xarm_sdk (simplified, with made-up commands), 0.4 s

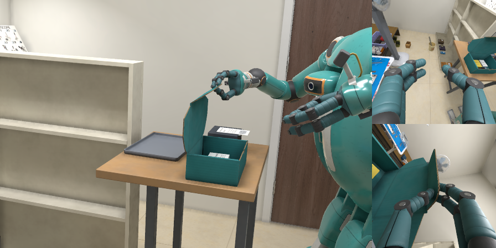R 459 -71 257, 61 79 -7, 17 -4 98, 0, tips 0 -7 144, 12 12 147, -12 3 145. L 322 529 290, 81 -32 -50, -28 -95 15, 32, tips 0 25 146, 12 -24 147, -12 -24 147. Base. Camera 486 1292 447, 5 -97 -23, -100 -6 5
right.set_servo_cartesian([458.7, -70.7, 256.7, 94.3, -9.3, 141.7])
right.set_gripper_position(0)
right.move_thumb(0.0, -7.1, 144.3)
right.move_index(11.5, 11.8, 146.7)
right.move_middle(-11.5, 3.2, 145.2)
left.set_servo_cartesian([322.4, 529.2, 290.5, 163.4, -58.5, -2.2])
left.set_gripper_position(213)
left.move_thumb(0.0, 24.7, 145.9)
left.move_index(11.5, -24.0, 146.8)
left.move_middle(-11.5, -24.0, 146.8)
base.move(0.0, 0.0, 0.0)

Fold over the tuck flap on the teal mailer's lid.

right.set_servo_cartesian([456.1, -71.9, 226.3, 80.2, 16.9, 140.2])
right.set_gripper_position(1)
right.move_thumb(0.0, 19.3, 127.6)
right.move_index(11.5, -16.0, 131.4)
right.move_middle(-11.5, -16.4, 133.8)
left.set_servo_cartesian([322.8, 528.8, 291.0, 163.5, -58.5, -2.3])
left.set_gripper_position(215)
left.move_thumb(0.0, 24.7, 146.0)
left.move_index(11.5, -23.5, 147.0)
left.move_middle(-11.5, -23.5, 147.0)
